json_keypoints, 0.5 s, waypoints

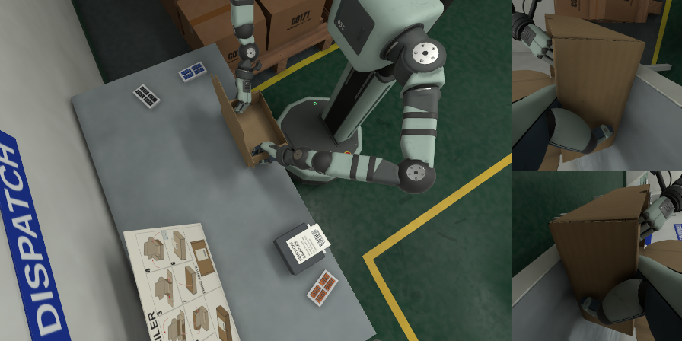R 487 -59 22, 56 -5 -83, 8 100 -1, 4, tips 14 32 103, 17 48 103, 4 49 104, -10 49 102. L 501 167 24, 58 -1 -82, 1 100 0, 3, tips 15 -33 103, 19 -48 104, 4 -49 104, -10 -50 102. Base. Camera 691 458 977, -16 -26 -95, -89 45 3
{"right": {"points": [419.4, -52.5, 121.3, 485.8, -71.0, 22.4, 487.7, -47.0, 22.1], "thumb": [14.0, 31.7, 103.1], "index": [16.5, 47.8, 103.4], "middle": [3.7, 48.9, 103.7], "ring": [-10.3, 49.2, 102.3]}, "left": {"points": [431.0, 167.9, 121.3, 500.6, 178.8, 23.5, 500.4, 155.4, 23.5], "thumb": [14.8, -32.6, 103.0], "index": [19.1, -48.0, 104.2], "middle": [3.8, -49.4, 103.6], "ring": [-10.2, -49.9, 101.6]}, "base": [0.0, 0.0, 0.000]}

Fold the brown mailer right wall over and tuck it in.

{"right": {"points": [483.0, -52.6, 129.3, 552.3, -66.5, 31.9, 553.2, -46.5, 31.7], "thumb": [18.6, 65.0, 82.7], "index": [16.5, 31.7, 95.4], "middle": [3.7, 39.9, 99.7], "ring": [-10.1, 43.1, 100.2]}, "left": {"points": [484.4, 167.5, 130.2, 554.7, 178.0, 33.0, 555.1, 158.0, 33.1], "thumb": [18.9, -65.7, 81.9], "index": [16.2, -29.2, 94.3], "middle": [4.3, -42.8, 100.7], "ring": [-9.6, -47.2, 100.4]}}
